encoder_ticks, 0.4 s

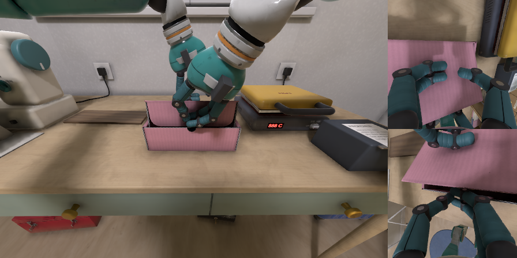R joints 97 52 -84 125 -129 58 12, 450 11 862, 38 41 -83, 16 -91 -38, 0, tips 0 -5 143, 12 4 146, -12 5 145. L joints 89 38 -60 87 -102 72 -25, 554 -27 873, 14 -37 -92, -4 -93 37, 17, tips 0 18 130, 12 -17 131, -12 -17 131. Torso joints 432. Base. Head 0 31. Camera 193 0 990, 85 0 -52, 0 -100 0
3153,2638,1087,3468,577,2704,2180,0,0,-5,143,12,4,146,-12,5,145,3066,2477,1362,3039,892,2871,1760,17,0,18,130,12,-17,131,-12,-17,131,432,0,0,2048,2049,2405

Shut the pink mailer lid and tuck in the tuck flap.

3142,2636,1087,3480,545,2710,2195,0,0,-4,143,12,4,146,-12,4,145,3055,2479,1357,3050,884,2862,1770,18,0,18,130,12,-17,131,-12,-19,132,431,0,0,2048,2049,2405
